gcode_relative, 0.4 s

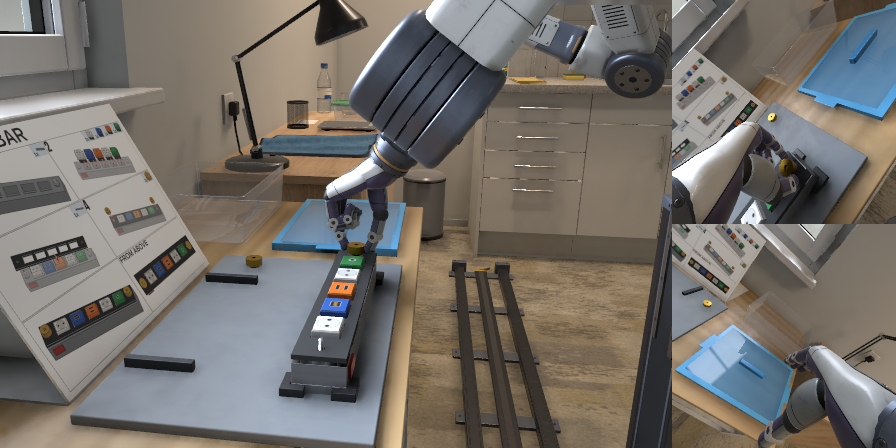R 309 -410 236, 0 0 -100, 100 0 0, 96, tips 15 -12 123, 21 106 124, 4 106 125, -13 107 122, -28 104 102. L 364 -61 75, -1 2 -100, -93 36 1, 13, tips 16 -27 124, 15 -66 125, 7 -44 70, -10 -41 62, -21 -40 56. Base. Camera 275 823 368, 13 -95 -28, -99 -14 0

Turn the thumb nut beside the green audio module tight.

T2 G91 G1 X0.0 Y0.0 Z0.0 A0.0 B0.0 C0.0 S0.0
T2 M100 (thumb) -3.7 -10.8 -3.2
T2 M100 (index) 1.6 10.9 -2.9
